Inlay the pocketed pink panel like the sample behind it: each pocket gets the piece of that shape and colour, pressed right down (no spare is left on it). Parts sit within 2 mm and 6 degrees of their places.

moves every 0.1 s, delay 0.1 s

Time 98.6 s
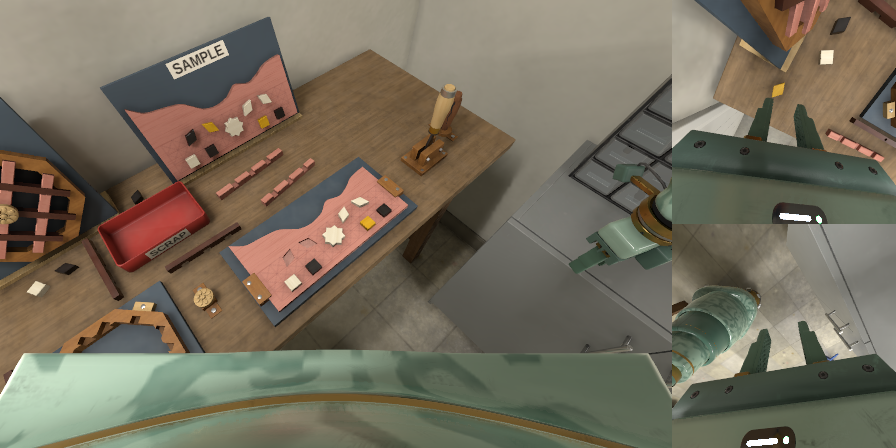C560 R606621299500600499595501530038e637538239 L326623283513597521585500447030e362543220 E500560

L499533507e496494532
L497527508e497492534
L498519506e499495529
L499510504
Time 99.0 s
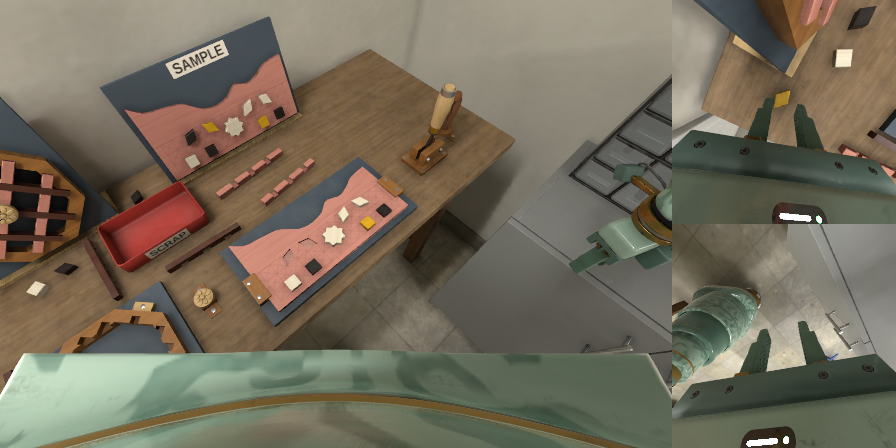C560 R606621299500600499595501530038e637538239 L325635286513597521585500447030e360541231 E500560

hold
hold
hold
hold
hold
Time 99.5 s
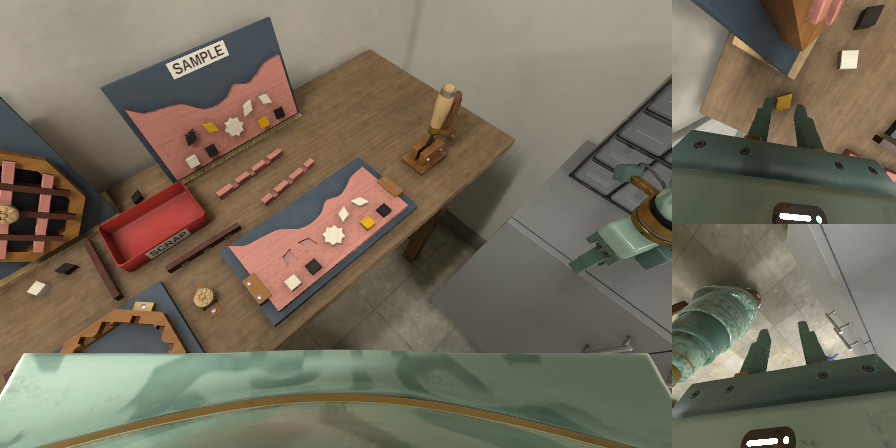C560 R606621299500600499595501530038e637538239 L325637287513597522585500447030e360540236 E500560

hold
L501499499
hold
hold
L500500500
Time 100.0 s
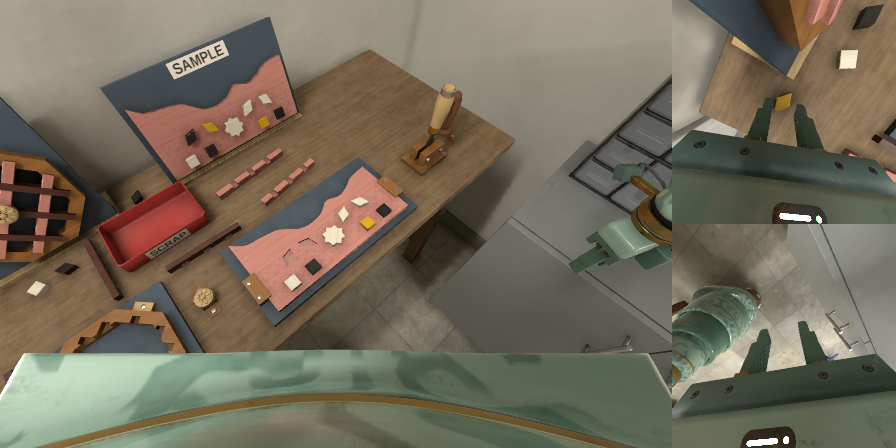C560 R606621299500600499595501530038e637538239 L325637287513597522585500447030e360540235 E500560

hold
L500504500
L500510500500499499500
L501513501
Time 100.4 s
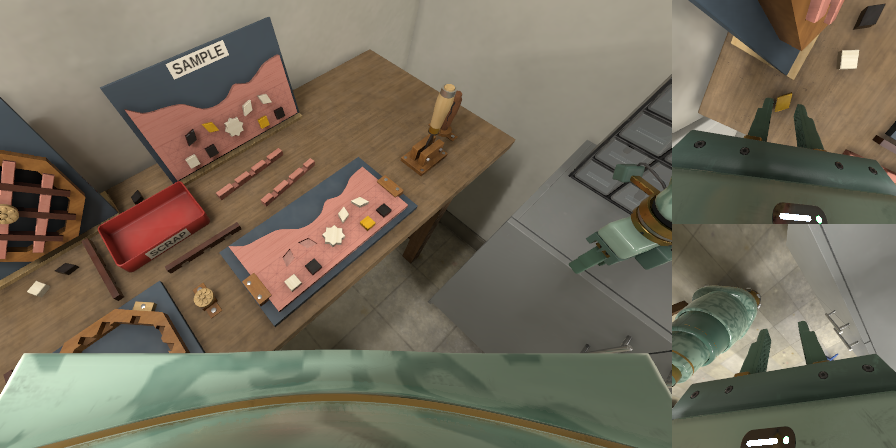C560 R606621299500600499595501530038e637538239 L325638287513597522585500447030e360540236 E500560

L501512502
L501510501
L501509500
L501509500
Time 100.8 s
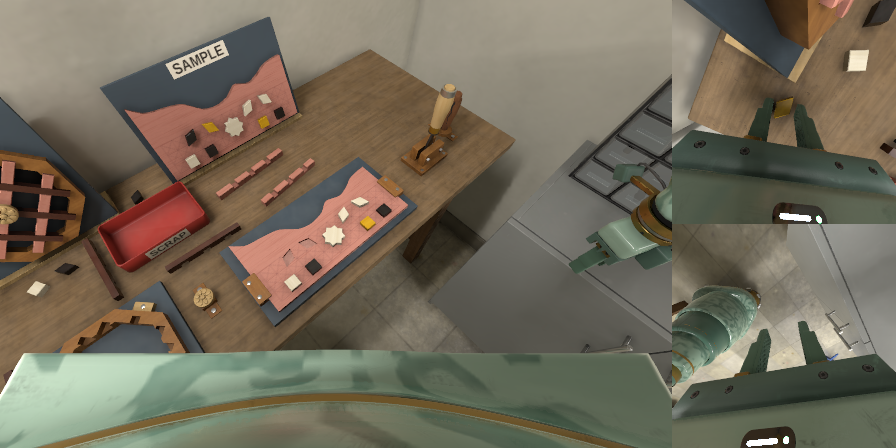C560 R606621299500600499595501530038e637538239 L325643287514597522585500448030e361541242 E500560

L501507500
L500504500
hold
hold
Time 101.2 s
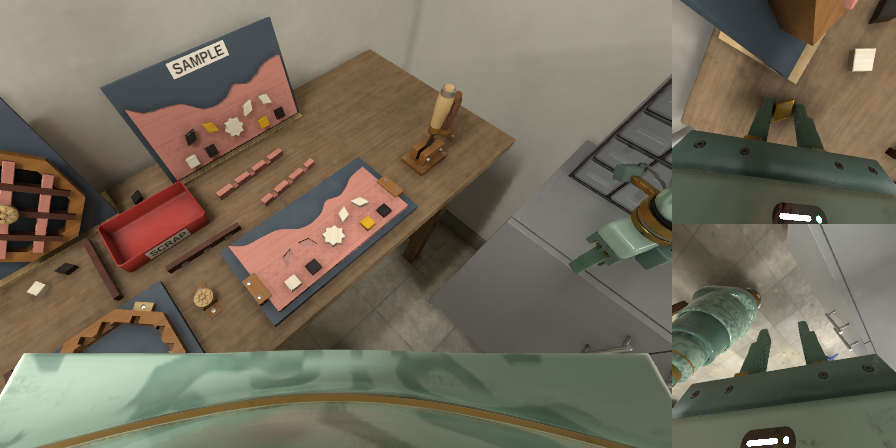C560 R606621299500600499595501530038e637538239 L325645287514597522585500448030e361544243 E500560

hold
L500499499
L499498499500500500470
hold
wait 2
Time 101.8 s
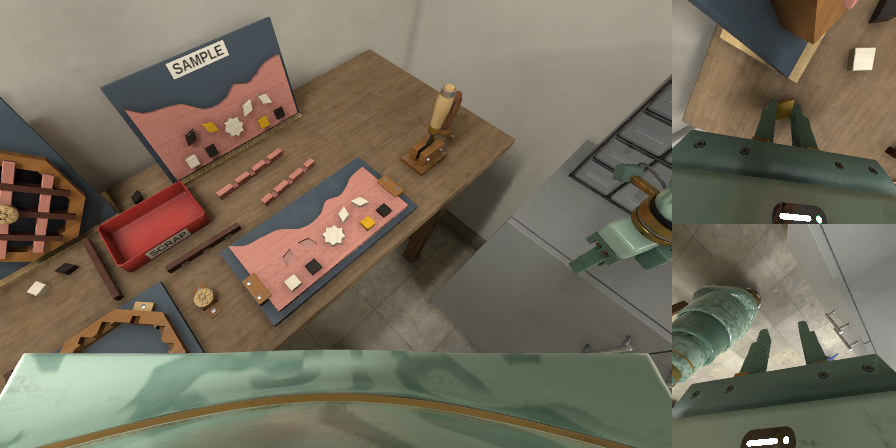C560 R606621299500600499595501530038e637538239 L325645287513597522585500448020e361544243 E500560

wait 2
L502497495
L504495489
L506496484
L507499482
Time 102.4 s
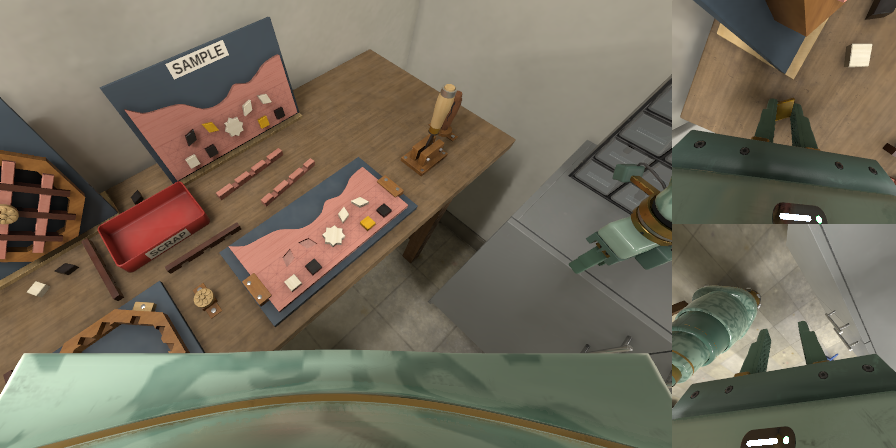C560 R606621299500600499595501530038e637538239 L326644285513597522585500448020e361542240 E500560

L505502487
L502503494500500500515
hold
L500501499
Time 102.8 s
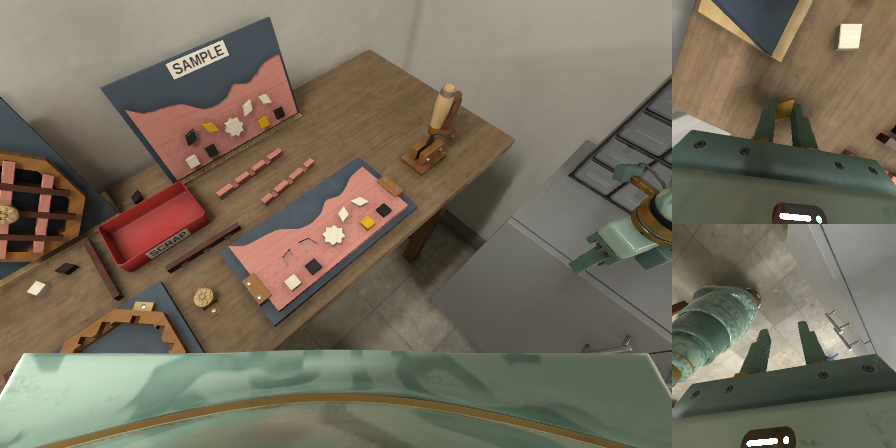C560 R606621299500600499595501530038e637538239 L328644280513597522585500448033e360540236 E500560

hold
L501500499499500500500
L501500500493500503500
L500499500488500507500
